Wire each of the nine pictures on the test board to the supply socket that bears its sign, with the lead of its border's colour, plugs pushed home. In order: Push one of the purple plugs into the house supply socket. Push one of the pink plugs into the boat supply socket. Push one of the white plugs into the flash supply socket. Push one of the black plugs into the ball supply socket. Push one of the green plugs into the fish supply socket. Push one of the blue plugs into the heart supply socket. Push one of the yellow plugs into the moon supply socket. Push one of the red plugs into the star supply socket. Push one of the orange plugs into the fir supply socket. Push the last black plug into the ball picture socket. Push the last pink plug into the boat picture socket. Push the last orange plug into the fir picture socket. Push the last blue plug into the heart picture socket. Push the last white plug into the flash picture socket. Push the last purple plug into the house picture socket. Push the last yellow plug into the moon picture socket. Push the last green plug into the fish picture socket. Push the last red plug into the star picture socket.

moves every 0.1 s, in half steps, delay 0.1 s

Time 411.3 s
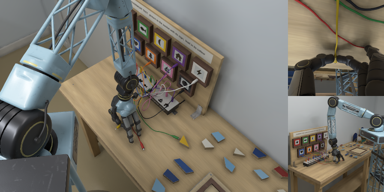C553 R471778422485596475575494434004t500484659i530596676m500511660r470601674e472597444

R483516492
R489518495
R495516496
R497516495i500494504
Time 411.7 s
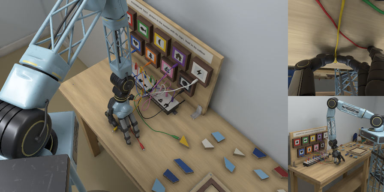C553 R468780421487595472576492436004t500484659i530603672m500511660r470601674e468599447

hold
hold
hold
hold
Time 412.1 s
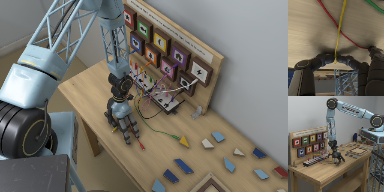C553 R468781421488595472576490436004t500484659i530604672m500511660r470601674e466600448

Rt500508495i500495503m500488493r500502499
Rt500503497i500506497m500496496r500511493
Rt500497499i500510494m500505499r500514491
Rt500495500i500517488m500508500r500520486
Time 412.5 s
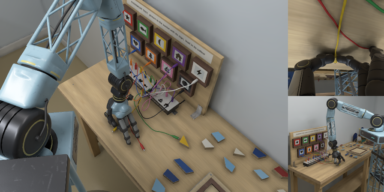C553 R468781421488595472576491436005t500484658i530611668m500512659r470609669e467600448

R502506496503502508500t500494500i500513489m500509501r500513490
Rt500496500i500512489m500505501r500510492
hold
Ri500504496
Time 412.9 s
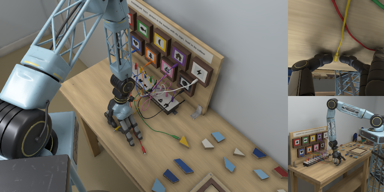C553 R468782420485595473576494435018t500479658i530622660m500520660r470624658e471601446

Ri500503497m500499500
hold
R498494501
R498484501t500501500i500504496
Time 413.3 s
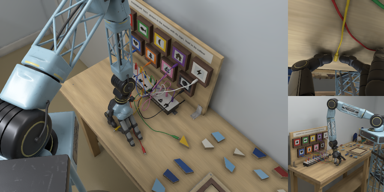C553 R468782420484595473576494435018t500478658i530621660m500519660r470625657e472600446

R499466498499502503500
R498448494i500503497
R497442492498504504500
R493450490496504505500i500503497
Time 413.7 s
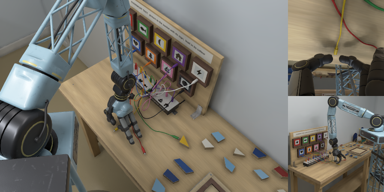C553 R468773419482595473575495434017t500479658i530620661m500519660r470625657e471592443

R496468493498504504500i500503497
Ri500503497
R499498498498502501500i500503497
Ri500503497
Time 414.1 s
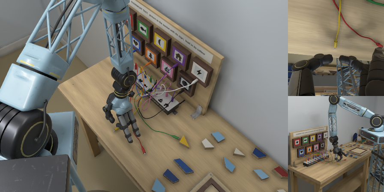C553 R467768418480594472574496432017t500479658i530618663m500519660r470625657e471588441

Ri500506494
R503506501
R508518504500504500500
R514532510500510500500
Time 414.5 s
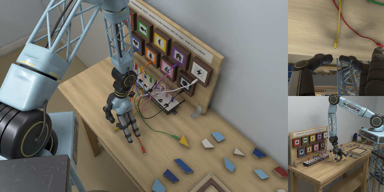C553 R468770419480594472573495432017t500479658i530619662m500519660r470625657e471590442

R519546514499514498500
R519548514499512498500
R510544508500508500500
R505532504
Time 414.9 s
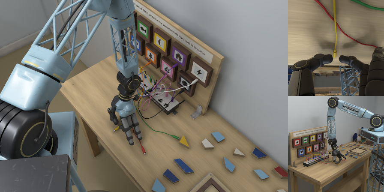C553 R471779421478594473567495426017t500479658i530619662m500519660r470625657e475599443

R503522501
R500514500i500506494
Ri500504496
Ri500504496
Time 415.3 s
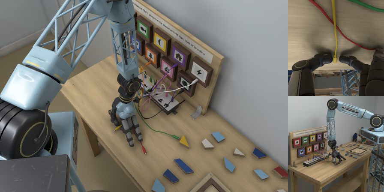C553 R471782422479594472567493426017t500479658i530621660m500519660r470625657e474602445

Ri500505495
Ri500505494
Ri500506493
R502502499502500503500i500506493
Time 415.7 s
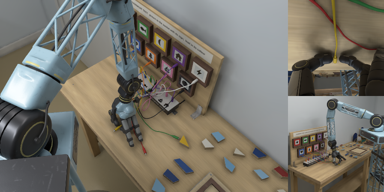C553 R471782421479594472567493426016t500479657i530623659m500519660r470625657e474602445

R503504501i500506492
R504504502t500499501i500506492
Ri500505492
Ri500506492
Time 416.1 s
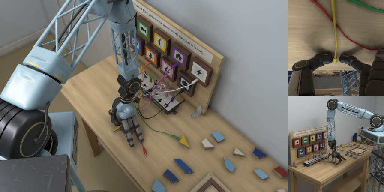C553 R471782422478594473567494426016t500480657i530625656m500519660r470625657e476602444

Ri500506491
R501502502i500507490
Rt500500501i500503496m500499500
Rt500504501i500499501m500495500
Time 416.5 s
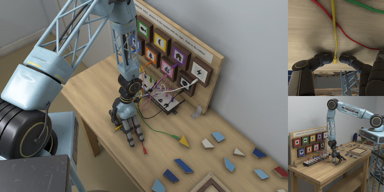C553 R471782422478594473567495426015t500480657i530627655m500518660r470625657e476602444

R501502502i500497502
Rt500504501m500495500
Rt500503500i500499501m500495500
Rt500503500m500495500
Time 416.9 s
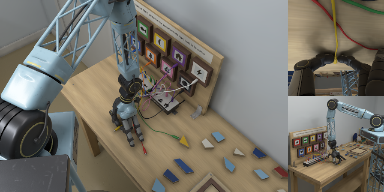C553 R471782422479594473567494426006t500484657i530625657m500513660r470625657e476602444

Rt500503500m500499500
Rt500502499i500499501m500495497r500499501
Rt500503498i500496504m500493496r500496504
Ri500494506m500492496r500494505
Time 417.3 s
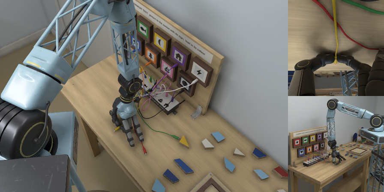C553 R471782422479594473567494426005t500484657i530625657m500512660r470624658e476602444

Rt500504498i500492507m500491496r500493506
Rt500505498i500491508r500493505
Ri500490508m500490495r500493505
R498496501t500506497i500490508m500489494r500494504
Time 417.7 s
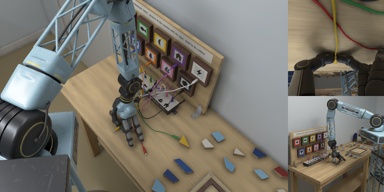C553 R471782422479594473567493426005t500484658i530623658m500512660r470614665e475602445

R498486501t500507497r500492505
R498470501t500508496m500488493r500492505
R499458498i500492506m500487493r500492505
R499468498t500506496i500492505m500490494r500492505
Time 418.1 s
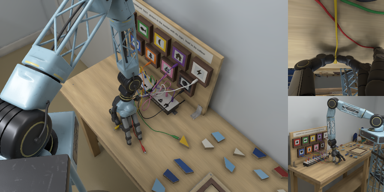C553 R471777422478594473567494426004t500484658i530614666m500511660r470605671e474597443

R500486500t500504498i500492505m500493496r500493504
Ri500492505
Ri500492505r500497501
Ri500492504r500497501
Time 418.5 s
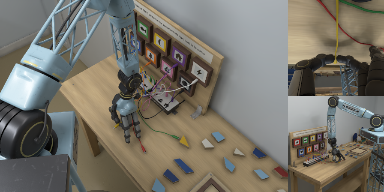C553 R471775422478594473567494426004t500484658i530604672m500511661r470598675e474595443

R500494500501498502500t500507496i500497502m500489494r500499500
R498482501503494501500t500510495i500498501m500485491
R499462503504488502500i500498501m500484491r500499500
R499438503507482503500t500510494i500498500
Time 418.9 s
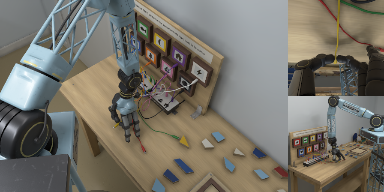C553 R471772422478594474570496429004t500484658i530599675m500512661r470597675e474591441

R502420506509472503500i500498501m500484490r500498501
R504412509511462505500i500497501e477412462
R504416514511454505500t500511494m500482489e476418463
R507428517511448505500t500513492m500479486
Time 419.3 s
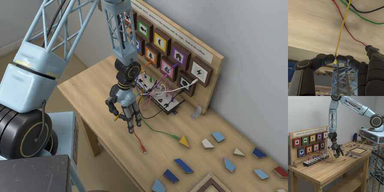C553 R472755424482595476586503448004t500484658i530596676m500511661r470595676e470574434

R512442521512442507500t500514491m500477484
R514450524510438508500t500515490r500501500
R515454526509436506500t500516490i500502499m500475483r500502499
R514456529508434504500i500503498m500474482r500503498
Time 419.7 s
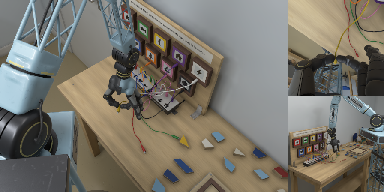C553 R475742430489597477599511496004t500484659i530596676m500511661r470596676e466563428

R513456527508434504500t500517489i500504498r500503498
R513456527507434503500m500473481
R515456526507434503500m500473480
R512456526506434501500t500518488m500472480
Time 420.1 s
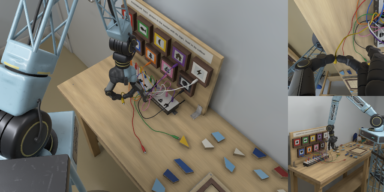C553 R478733436497598479590512543004t500484659i530599674m500511661r470599674e461556423

R513458527503434501500m500471479
R514462529502434499500
R517470532500434500500t500519487i500499501m500470478r500499501e490482485
R517476537500434500500t500520486i500498501m500470476e495488489
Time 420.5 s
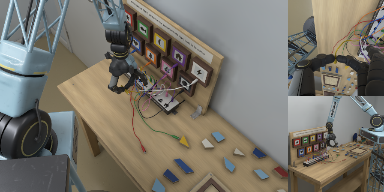C553 R481727441505598481564511576004t500484659i530599674m500511661r470599674e458550419

R521482539499434498500e494494494
R520486542496434498500i500498501m500469475r500498501
R519486543495434496500
R518486541495434496500t500521485i500498501m500468475r500497501
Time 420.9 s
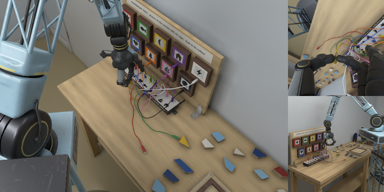C553 R486723451516597484517513598004t500485659i530597675m500511661r470597675e457549419

R518486541495434496500
R518486541494434494500
R519488543491434494500
R521488546490436492500
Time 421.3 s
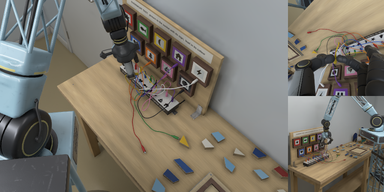C553 R489721458524596488476518595004t500485659i530595676m500511661r470595676e455549419

R528492549491442489500
R535496556492448488500e498516518
R531500547494462492500e504516517
R518500527498480497500e501508509
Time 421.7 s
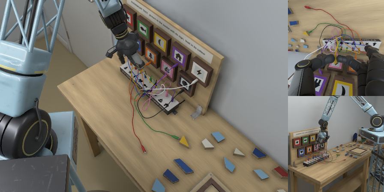C553 R496720469534594493444526578004t500485659i530595676m500511661r470595676e455552422

Re495502503
Rt500519486i500498501m500470477r500499501
R499500498t500516489i500495502m500474482r500496502
Rt500513492i500493503m500479486r500493503
